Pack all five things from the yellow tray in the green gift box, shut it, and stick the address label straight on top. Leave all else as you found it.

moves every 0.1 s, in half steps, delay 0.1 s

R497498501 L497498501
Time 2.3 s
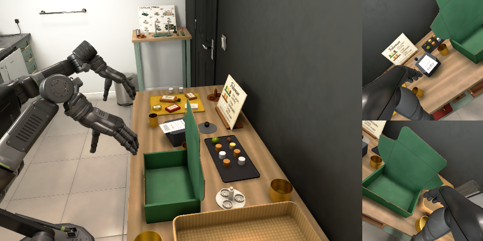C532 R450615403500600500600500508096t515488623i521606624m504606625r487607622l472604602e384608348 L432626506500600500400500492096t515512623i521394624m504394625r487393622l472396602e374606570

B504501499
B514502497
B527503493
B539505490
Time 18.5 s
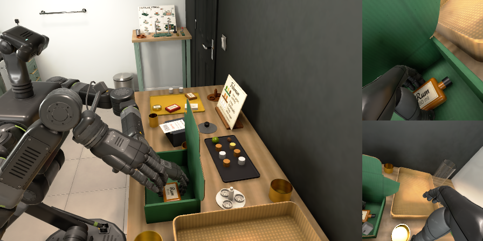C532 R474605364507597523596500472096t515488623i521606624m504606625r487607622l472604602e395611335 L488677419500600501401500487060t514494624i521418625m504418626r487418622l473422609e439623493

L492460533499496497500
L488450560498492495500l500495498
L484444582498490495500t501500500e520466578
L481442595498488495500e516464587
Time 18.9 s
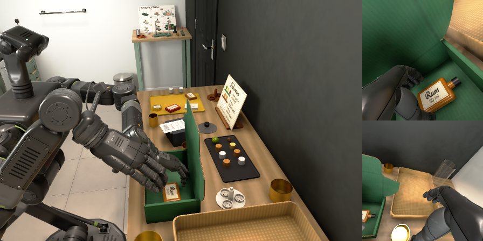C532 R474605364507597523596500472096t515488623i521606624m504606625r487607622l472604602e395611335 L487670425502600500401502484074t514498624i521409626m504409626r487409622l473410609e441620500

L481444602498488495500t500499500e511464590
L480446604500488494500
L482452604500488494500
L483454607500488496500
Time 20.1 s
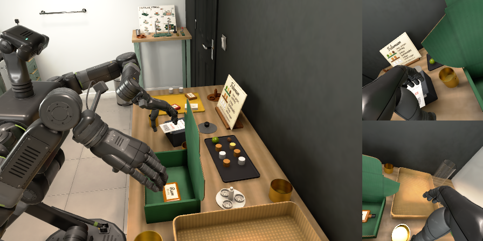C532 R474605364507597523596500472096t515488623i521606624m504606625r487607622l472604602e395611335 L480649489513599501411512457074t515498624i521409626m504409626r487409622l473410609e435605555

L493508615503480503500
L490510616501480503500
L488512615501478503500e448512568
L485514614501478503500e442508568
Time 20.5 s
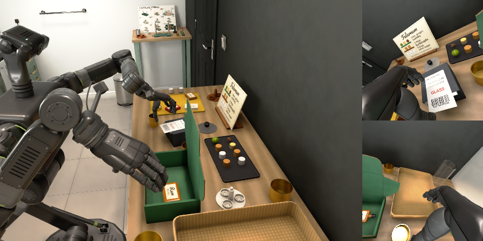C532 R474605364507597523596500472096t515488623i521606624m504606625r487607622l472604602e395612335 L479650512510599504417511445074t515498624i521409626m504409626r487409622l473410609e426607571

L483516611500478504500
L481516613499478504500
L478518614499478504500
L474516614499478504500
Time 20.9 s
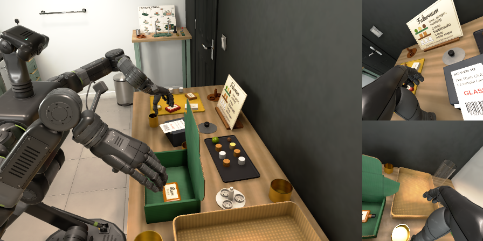C532 R474605364507597523596500472096t515488623i521606624m504606625r487607622l472604602e395612335 L476654535507600505426509433074t515498624i521409626m504409626r487409622l473410609e414610584

L473518612497476503500
L471518611497476503500e429512541
L471520611496476505500
L470522608496474505500
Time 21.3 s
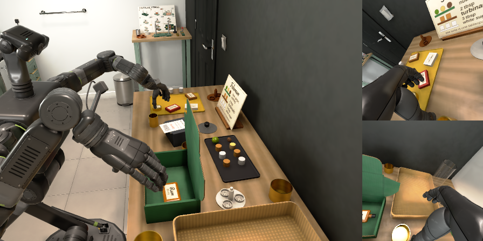C532 R474605365507597523596500472096t515488623i521606624m504606625r487607622l472604602e395612335 L471658557504600504438506422074t515498624i521409626m504409626r487409622l473410609e400614594

L469530604497472503500
L470534596497472503500
L477534571497476503500
L485532546497480501500
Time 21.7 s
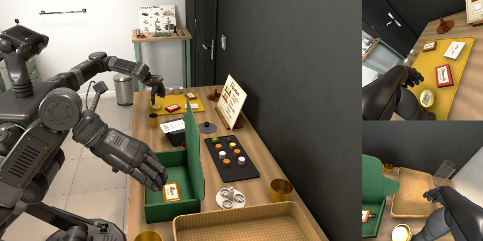C532 R474605365507597523596500472096t515488623i521606624m504606625r487607622l472604602e395611335 L465664578501600501453501412074t515498624i521409626m504409626r487409622l473410609e387618600

L493518519
L497506507
hold
hold
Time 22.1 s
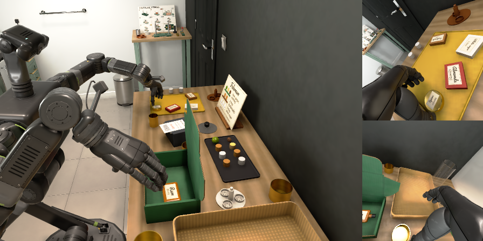C532 R474605365507597523596500472096t515488623i521606624m504606625r487607622l472604602e395611335 L463668584500600500461500408074t515498624i521409626m504409626r487409622l473410609e385619601

hold
L499498497
L500498496
L501498496
L501500498500498500500
hold
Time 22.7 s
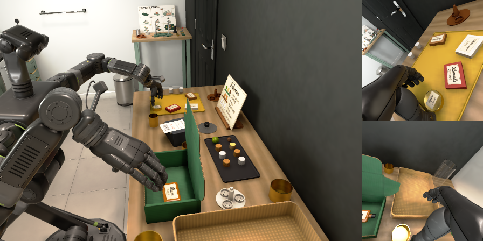C532 R474605365507597523596500472096t515488623i521606624m504606625r487607622l472604602e395611335 L463668583500600500461500408074t515498624i521409626m504409626r487409622l473410609e385619601

hold
hold
L498518499t500495500i500504500m500505500r500504499l499505500
L498538499
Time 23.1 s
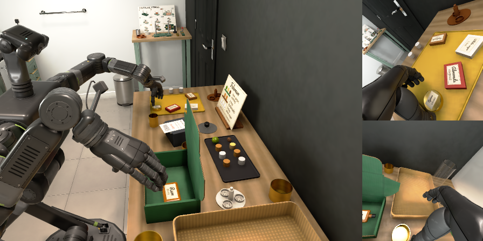C532 R474605365507597523596500472096t515488623i521606624m504606625r487607622l472604602e395611335 L463668583500600500462500408074t515498624i521409626m504409626r487409622l473410609e385619600

L496548500t500495500i500504500m500505500r500504500
L497542501t500495500i500504500m500505500r500505500l500505500
L497526501t500495500i500504500m500505500r500505500l500506500
L500510500t500496500i500504500m500505500r500505500l500506500
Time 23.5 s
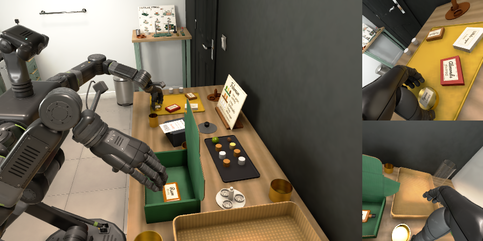C532 R474605365507597523596500472096t515488623i521606624m504606625r487607622l472604602e395611335 L463677583500600500462500408063t515492624i521414625m504415626r487414622l472416609e385621600

Lt500496500i500505500m500506500r500505500l500506500
Lt500496500i500505500m500506500r500505500l500506500
L498498499t500496500i500505500m500506500r500505500l500506500
Lt500496500i500505500m500506500r500505500l500506500
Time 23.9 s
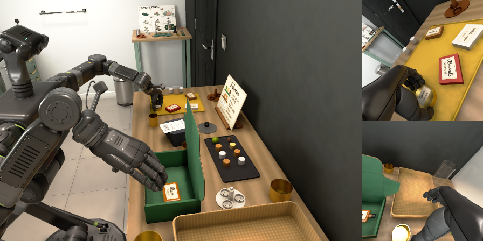C532 R474605365507597523596500472096t515488623i521606624m504606625r487607622l472604602e395611335 L463678583500600500462500408051t515487624i521420625m504422626r487420621l472424609e386621600

Lt500501500i500505500m500501499r500505500l500506500
Li500505500r500505500l500505500
Lt500497500i500501500m500502499r500506500l500499500
Lt501491499i500501499m500504499
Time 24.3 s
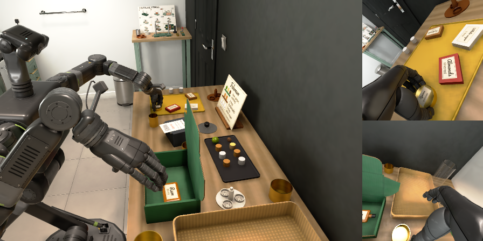C532 R474605365507597523596500472096t515488623i521606624m504606625r487607622l472604602e395611335 L463678583500600500462500408048t515488624i521425626m504424625r487426622l472431609e386621600

Lt501486498i500503499m500505499
Lt501486498i500505499
Li500507499m501506499
L500488496500504500500t500489499
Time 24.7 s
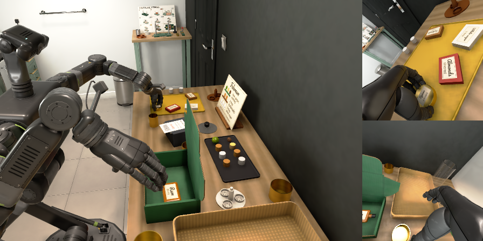C532 R474605365507597523596500472096t515488623i521606624m504606625r487607622l472604602e395611335 L463678583500600500462500408046t516485624i521424625m503425625r487431621l472429609e386621600

L501470487500508500500
L505452465499516502500
L508442434499522502500e527480491
L513444409499526504500e544478485
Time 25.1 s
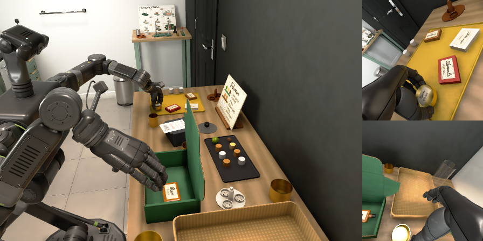C532 R474605365507597523596500472096t515488623i521606624m504606625r487607622l472604602e395611335 L463673581500600500457500410046t516486624i521424625m504425625r487431621l472429609e386620600

L514448396499528504500e555476478
L515456392499528504500e562474472
L513458392499526504500
L513462392499526504500
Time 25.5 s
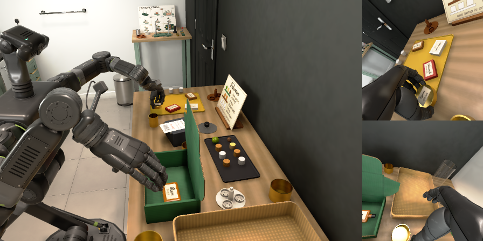C532 R474605365507597523596500472096t515488623i521606624m504606625r487607622l472604602e395611335 L466663561497600500441498419046t516486624i521425625m504425625r487431621l472429609e396615596

L513464392499526504500
L512468389500528504500
L513470387500528504500e570472445
L513474387499530504500
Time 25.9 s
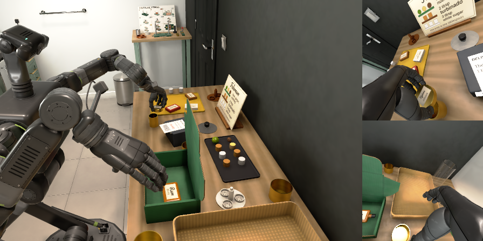C532 R474605365507597523596500472096t515488623i521606624m504606625r487607622l472604602e395611335 L469656539495600501427496431046t516486624i521425625m504425625r487431621l472429609e410611588

L513476387499532504500
L511482387499534502500
L510492384500532500500e559488430
L512498385499528497500e554486424
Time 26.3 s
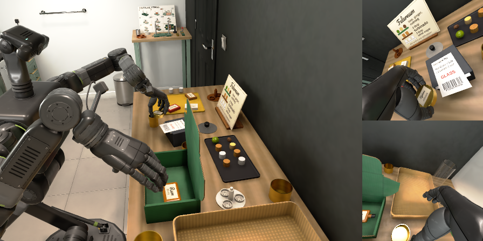C532 R474605364507597523596500472096t515488623i521606624m504606625r487607622l472604602e395612335 L471652516492600502414494449046t516486624i521425625m504425625r487431621l472429609e423607575

L513500387499524497500
L515500386499520497500
L515504388499516497500
L517502389497512497500e541500404
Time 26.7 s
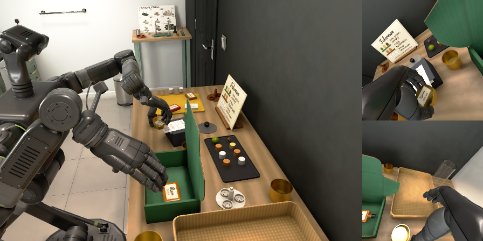C532 R474605364507597523596500472096t515488623i521606624m504606625r487607622l472604602e395611335 L474652492494600504406495465046t516486624i521425625m504425625r487431621l472429609e434605559

L518502389497510497500e533494401
L518502389497510497500
L517500389497508497500
L517500389497508497500
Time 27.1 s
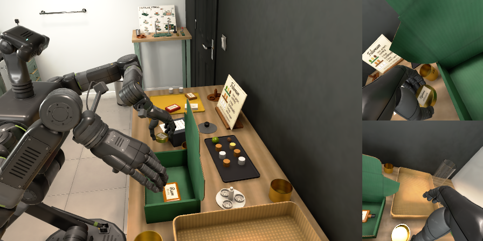C532 R474605364507597523596500472096t515488623i521606624m504606625r487607622l472604602e395612335 L478653469495600503404496472046t516486624i521425625m504425625r487431621l472429609e441604539

L519500387498508495500e508502394
L519500387498508495500e501500391
L519500387498508495500e494506393
L518500391497508497500e487508393
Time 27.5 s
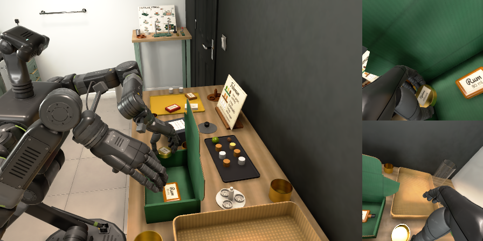C532 R474605364507597523596500472096t515488623i521606624m504606625r487607622l472604602e395612335 L482654446497600502403498478046t516486624i521425625m504425625r487431621l472429609e443605518

L516502395497508497500e480512394
L514504411497508497500e478514410
L511506436497510497500e482512435
L507508464499508497500
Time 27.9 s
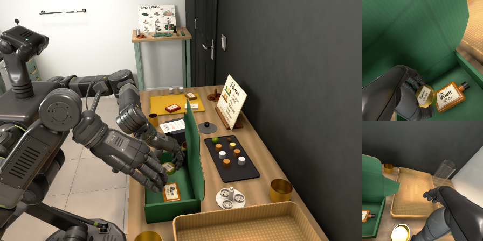C532 R474605364507597523596500472096t515488623i521606624m504606625r487607622l472604602e395611335 L486654424499600501401499484046t516486624i521425625m504425625r487431621l472429609e439607497

L502500488499506497500
hold
L499496504498500499500
hold
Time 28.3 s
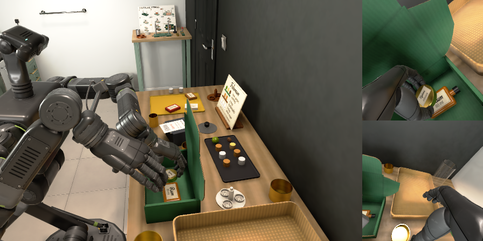C532 R474605364507597523596500472096t515488623i521606624m504606625r487607622l472604602e395611335 L487656419500600501401500488046t516486624i521425625m504425625r487431621l472429609e438608493

L497502501
L499522502
L501544503498498499500
L500560504
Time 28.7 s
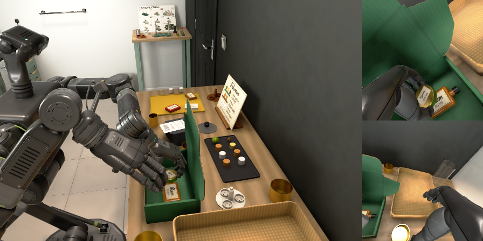C532 R474605364507597523596500472096t515488623i521606624m504606625r487607622l472604602e395611335 L487657419500600500401500488046t516486624i521425625m504425625r487431621l472429609e438609493

L499564504e504552500
L497558503e503550499
L497544501
L499520502
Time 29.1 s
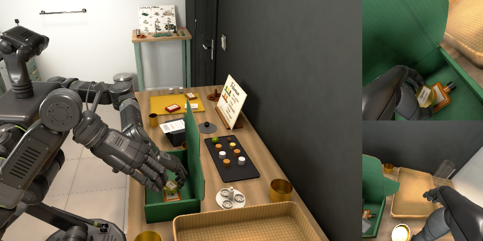C532 R474605364507597523596500472096t515488623i521606624m504606625r487607622l472604602e395612335 L488670419500600499401500487046t516486624i521425625m504425625r487431621l472429609e439618493

L497506501
hold
hold
hold
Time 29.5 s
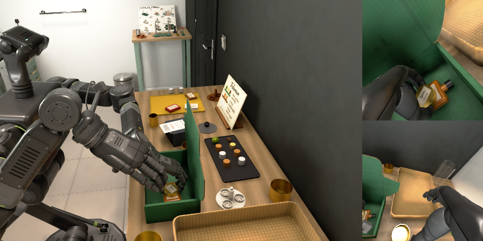C532 R474605364507597523596500472096t515488623i521606624m504606625r487607622l472604602e395612335 L488673419500600499401500487046t515486624i521425625m504425625r487431621l472429609e439620493

hold
hold
L496498505
hold
hold
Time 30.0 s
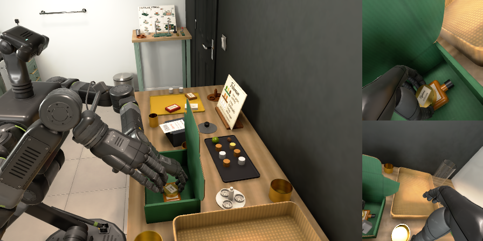C532 R474605364507597523596500472096t515488623i521606624m504606625r487607622l472604602e395612335 L487673419500600499401500487046t516486624i521425625m504425625r487431621l472429609e439620493

hold
L499496504t500491499i500504500m500505499
Lt500497500i500501500m500502500
L497494503t500501500i500499500m500499500r500499500
L497494503t500501500i500499500m500499500r500498500l500498500
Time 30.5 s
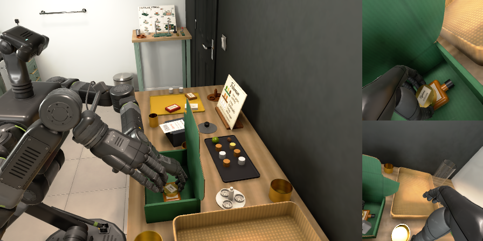C532 R474605364507597523596500472096t515488623i521606624m504606625r487607622l472604602e395612335 L487673420500600500401500487046t516486624i521424625m504425625r487431621l472429609e439620494

Lt500502500i500498500m500498500r500497500l500497500
L499492502t500502500i500497500m500497500r500497500l500496500
L497478503t500505500i500494500m500493500r500493500l500493500
L496462511t500509500i500489500m500488500r500485500l500483500
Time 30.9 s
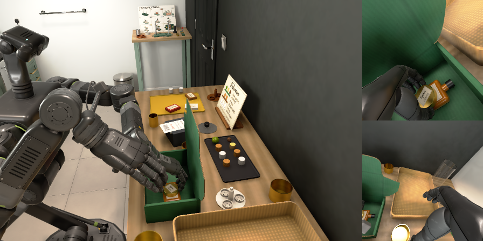C532 R474605364507597523596500472096t515488623i521606624m504606625r487607622l472604602e395612335 L487672420500600499401500487051t515488624i521422625m504423626r487428622l472426609e440620494

L492450538500498500500t500513500i500485500m500484500r500482501l501482499
L487446568499498497500t500516500i500486501m500483500r500479500l501484496
L484450592499498497500i500488500m500487500r500484500l500489495e519468591
L482456604499498497500i500493500r500490499e514470604
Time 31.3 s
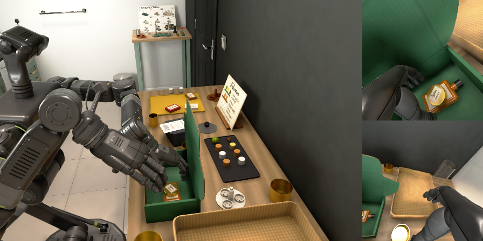C532 R474605364507597523596500472096t515488623i521606624m504606625r487607622l472604602e395612335 L486664426501600499401501486081t515502625i521406626m504406626r487408622l473407608e442616501

L482462611498496499500t500501500e508476610
L481468613e502484608
L484472616500496500500e494486605
L486476617500494500500
